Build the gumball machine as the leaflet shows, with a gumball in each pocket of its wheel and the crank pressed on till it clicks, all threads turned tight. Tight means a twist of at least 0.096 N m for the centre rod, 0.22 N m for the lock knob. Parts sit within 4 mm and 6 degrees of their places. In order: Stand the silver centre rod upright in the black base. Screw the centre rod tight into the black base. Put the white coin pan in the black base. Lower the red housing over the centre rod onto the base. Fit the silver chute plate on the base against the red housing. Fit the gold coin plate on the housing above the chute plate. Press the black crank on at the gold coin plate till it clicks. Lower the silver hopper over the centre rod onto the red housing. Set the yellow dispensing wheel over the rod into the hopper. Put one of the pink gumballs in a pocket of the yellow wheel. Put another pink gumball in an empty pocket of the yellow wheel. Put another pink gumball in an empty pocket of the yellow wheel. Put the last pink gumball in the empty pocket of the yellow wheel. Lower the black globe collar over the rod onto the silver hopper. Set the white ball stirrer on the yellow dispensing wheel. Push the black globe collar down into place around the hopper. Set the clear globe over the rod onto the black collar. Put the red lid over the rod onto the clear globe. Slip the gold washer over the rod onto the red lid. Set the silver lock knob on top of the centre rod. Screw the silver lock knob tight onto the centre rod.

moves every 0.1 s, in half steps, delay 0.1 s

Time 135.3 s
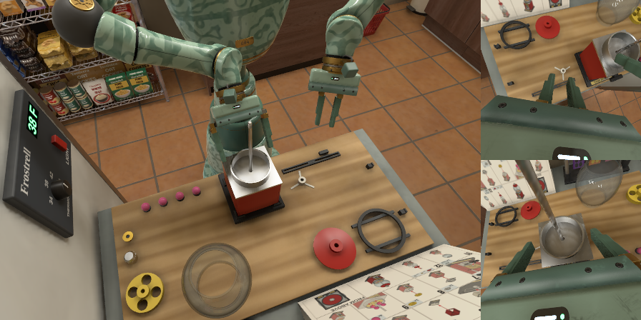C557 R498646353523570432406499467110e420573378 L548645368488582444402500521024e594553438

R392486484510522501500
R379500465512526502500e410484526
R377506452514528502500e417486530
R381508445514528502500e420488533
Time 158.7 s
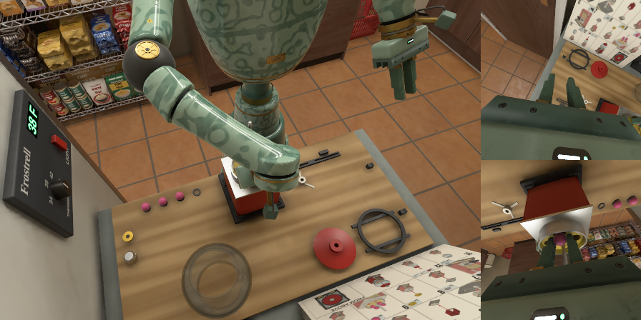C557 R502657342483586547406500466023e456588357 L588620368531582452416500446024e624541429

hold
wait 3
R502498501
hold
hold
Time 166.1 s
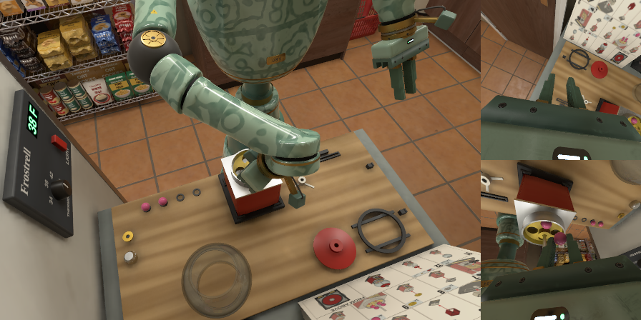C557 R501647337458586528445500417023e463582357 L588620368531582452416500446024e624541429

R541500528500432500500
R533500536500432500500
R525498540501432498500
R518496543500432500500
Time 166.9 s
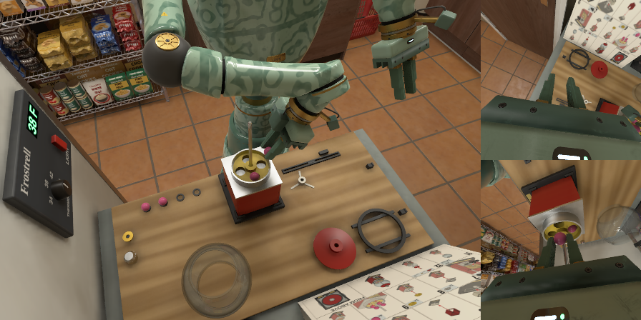C557 R510646351452587484530500405023e465584358 L588620368531582452416500446024e624541429

hold
hold
hold
R502498501500500500500
hold
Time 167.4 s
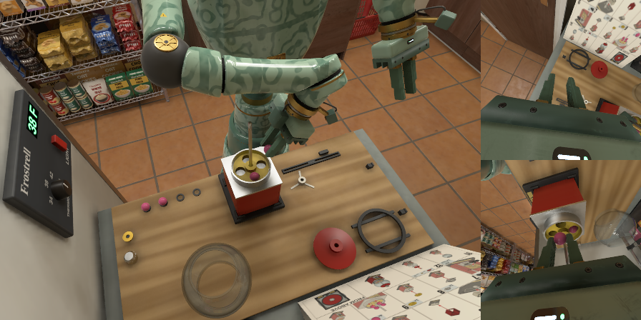C557 R510646351453587484533500405023e465585358 L588620368531582452416500446024e624541429

hold
R497500501
hold
hold
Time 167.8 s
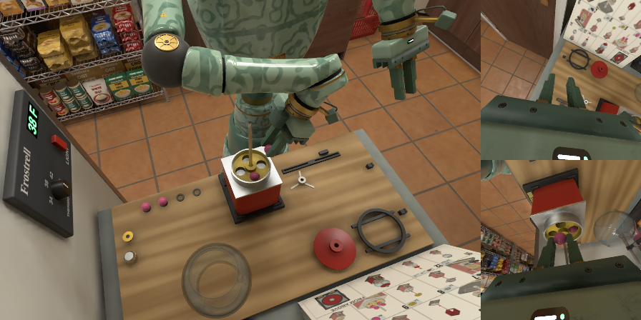C557 R510646351453587483533500406023e465585358 L588620368531582452416500446024e624541429

R489518494
R478538489
R475546488499498502500
R478540491
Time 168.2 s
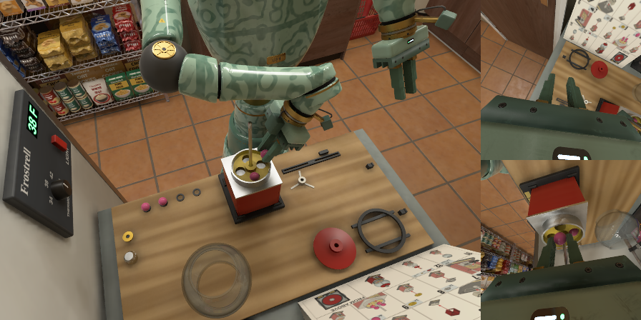C557 R507653349452586483533500406023e462590358 L588620368531582452416500446024e624541429

R487530496
R496520499
hold
hold
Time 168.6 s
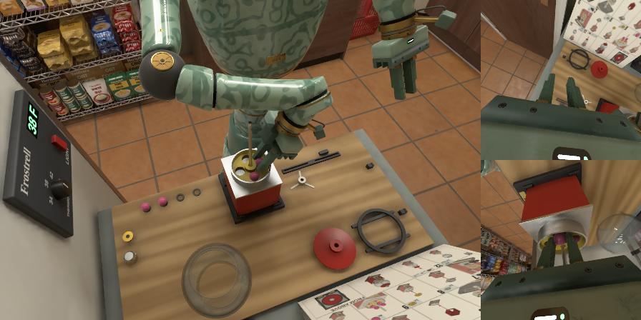C557 R505657348452586483533500406023e461594359 L588620368531582452416500446024e624541429

hold
hold
R499500502500500500510
R499500502500500500508
hold
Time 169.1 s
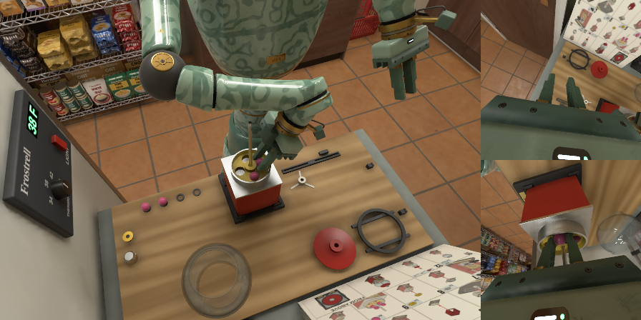C557 R505657349452586483534500406031e461594359 L588620368531582452416500446024e624541429

hold
R502494501
R511470506
R520442511
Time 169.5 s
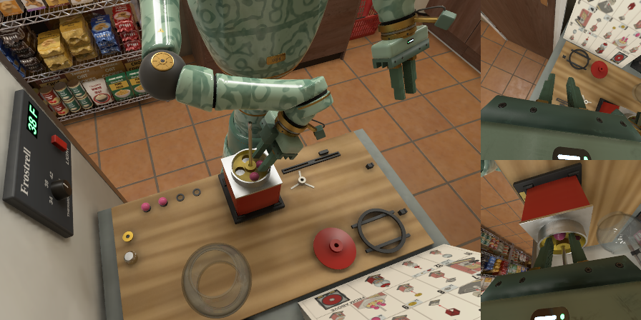C557 R506655349452586483534500406031e461592359 L588620368531582452416500446024e624541429

R524424523500504500500
R516430537500512500503
R484470562500526500500
R449514587502540501500
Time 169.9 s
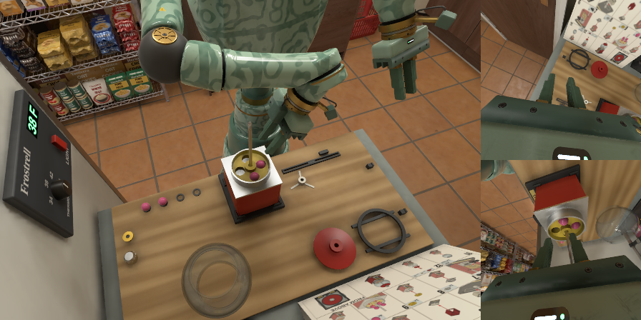C557 R508643356451586487525499403034e464579357 L588620368531582452416500446024e624541429

R424542593502550501500
R413548588502552501500
R407548575502554501500e415534504
R399548564502556501503
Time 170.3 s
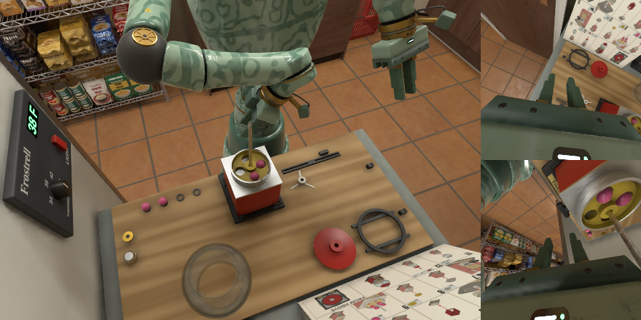C557 R492652374450587505490500401034e451583357 L588620368531582452416500446024e624541429

R393548545502558501500
R390548528500560500500
R391548507500564500500
R399548486500566500504
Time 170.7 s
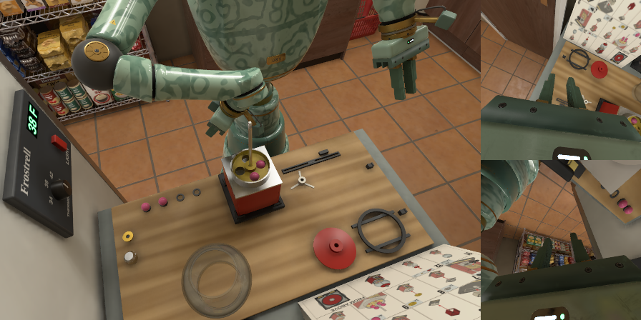C557 R469662380457587525449500414037e425589363 L588620368531582452416500446024e624541429

R409548462500568500500
R422546443500568500500
R433542426500568500500
R439542415500568500500
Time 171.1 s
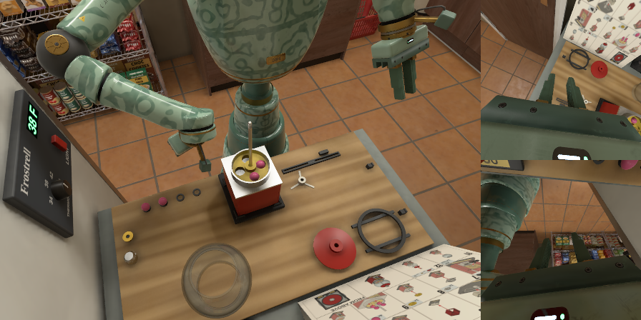C557 R452672370474586544414500449041e409590373 L588620368531582452416500446024e624541429

R444540406498568499500
R447540403498566499500
R453538403498564499500
R460534409497560501500
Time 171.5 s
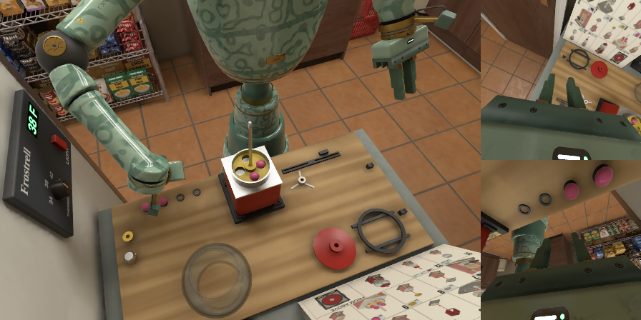C557 R441680350498586551400500495041e409593374 L588620368531582452416500446024e624541429

R473526428497546501500
R483516455498528499500
R494506479498512499500
R500502494
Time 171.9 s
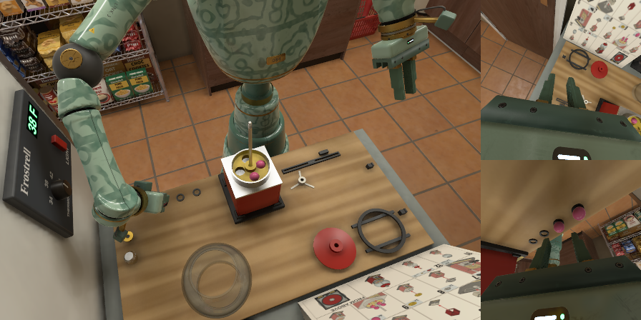C557 R436684340510586549402500519041e414597372 L588620368531582452416500446024e624541429

hold
hold
hold
hold
hold
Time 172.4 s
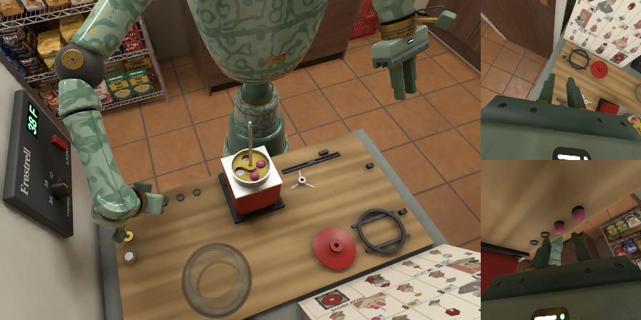C557 R436685340509587549402500519041e415597372 L588620368531582452416500446024e624541429

R505520512
R506542521500498500500
R506544521
R502532513
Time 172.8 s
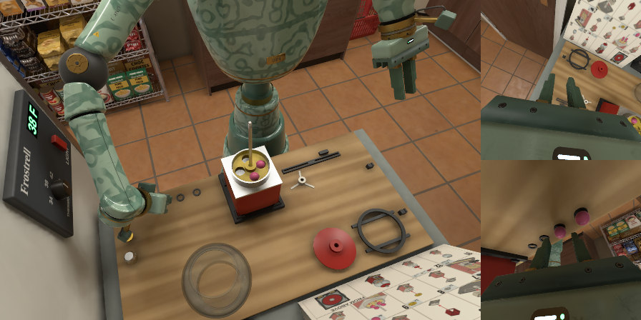C557 R437691343509587549402500518041e416601372 L588620368531582452416500446024e624541429

R502518507
hold
hold
R499498502500498500479
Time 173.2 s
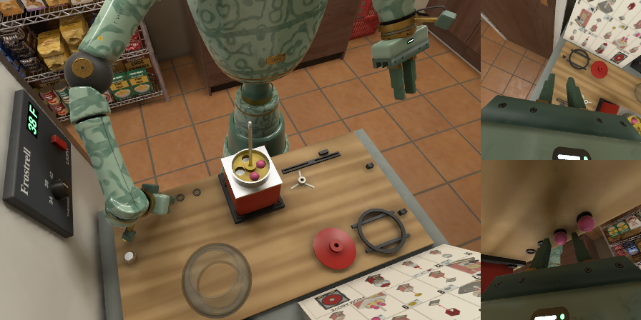C557 R437693343509587549402500518041e417602373 L588620368531582452416500446024e624541429

hold
R500500500
hold
hold
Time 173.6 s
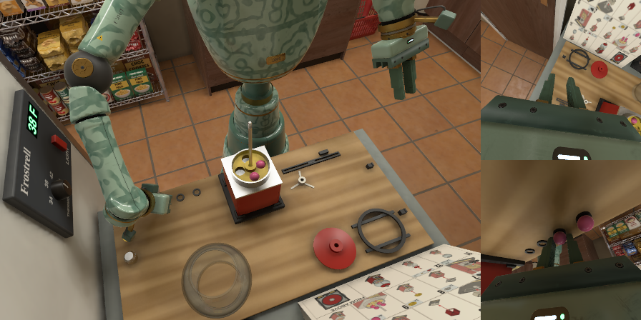C557 R437693344508587549401500517023e417602373 L588620368531582452416500446024e624541429

R502500501500502500496
hold
R502500501500500500500
hold
R502496501
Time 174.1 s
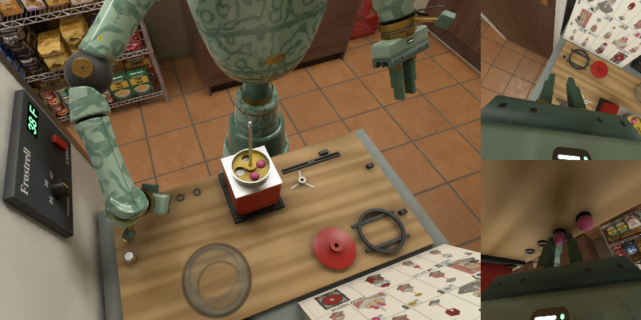C557 R437693344508586550402499517023e417602372 L588620368531582452416500446024e624541429

R503472499e486476498
R508442501500506500500
R535422503500522500500
R565416506501538498500
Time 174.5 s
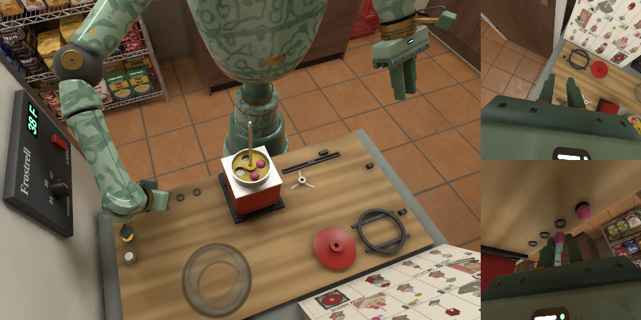C557 R440683343511587548403499524023e411595373 L588620368531582452416500446024e624541429

R587416505503548499500
R597418504503554499500
R600418503503558499500
R600420503501558498500e484464505
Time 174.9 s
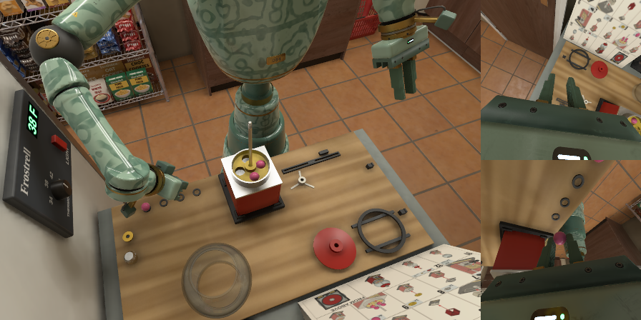C557 R462665344530587539421499562023e405587375 L588620368531582452416500446024e624541429

R600424503501558498500e489466503
R602428503501558498500e497472497
R602434502501556498500
R594444501501552498500
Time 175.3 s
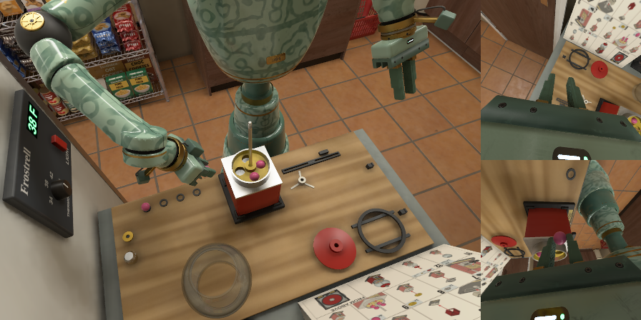C557 R480652344542587525448500586023e404581375 L588620368531582452416500446024e624541429

R573460501501540498500
R548478501501526498500
R523490501501512498500
hold
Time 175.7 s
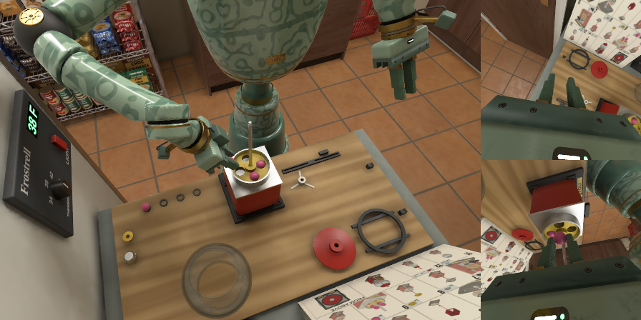C557 R491646344547587516467500594023e406580373 L588620368531582452416500446024e624541429

hold
hold
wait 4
R510520503
R518540508
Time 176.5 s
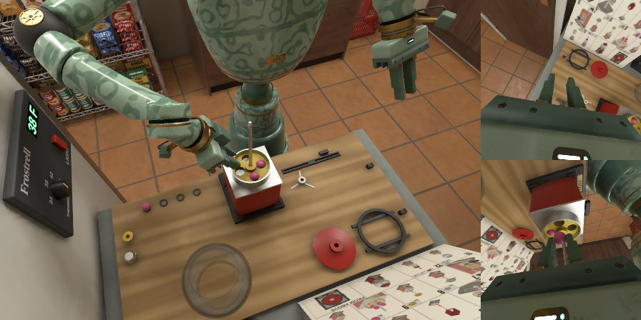C557 R492646344547587516467500594023e407580373 L588620368531582452416500446024e624541429

R522546509499498502500
R517542506
R510530503
R503518503
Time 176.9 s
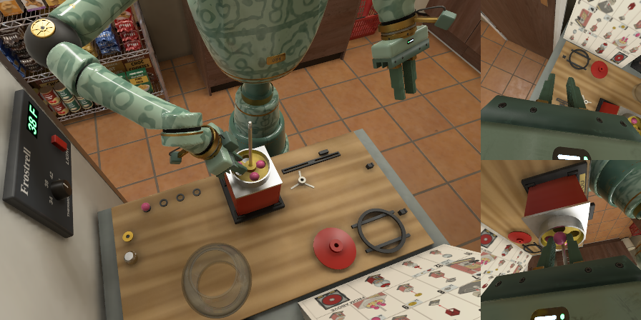C557 R495656345546587517466500594023e411584370 L588620368531582452416500446024e624541429

R499508502
hold
hold
hold
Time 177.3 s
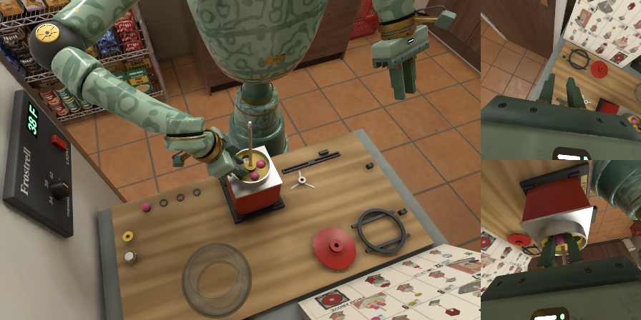C557 R496658346546587517466500594023e411585371 L588620368531582452416500446024e624541429

R500498500500500500510
R500498500500500500508
hold
hold
R494484500
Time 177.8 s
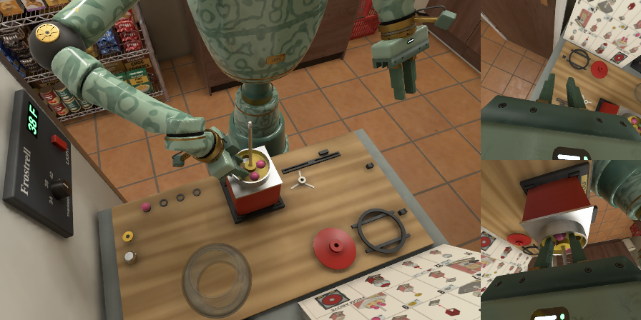C557 R496657346546587517466500594031e411585370 L588620368531582452416500446024e624541429

R484456497
R473434491500502500500
R466422489500508500500e466462521
R463444492503524499503e462468528
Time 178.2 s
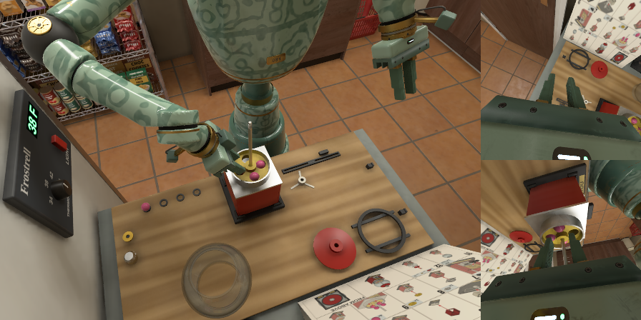C557 R492648344547587516467500595031e406579373 L588620368531582452416500446024e624541429

R464488495503546499500
R465524497502562501500
R463538497500566500500
R463538497500568500500
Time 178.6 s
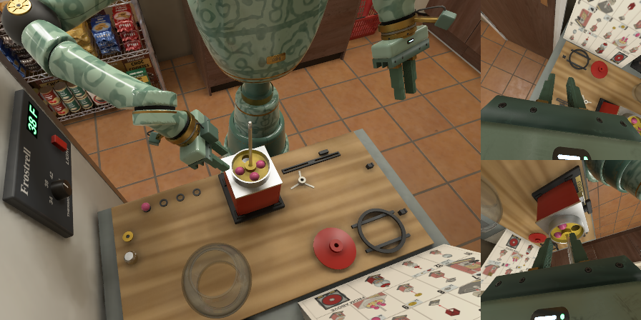C557 R483647343549587497507500600034e397578381 L588620368531582452416500446024e624541429

R461540498500568500500
R459540497500568500504
R457540497500568500500
R453540495501570498500
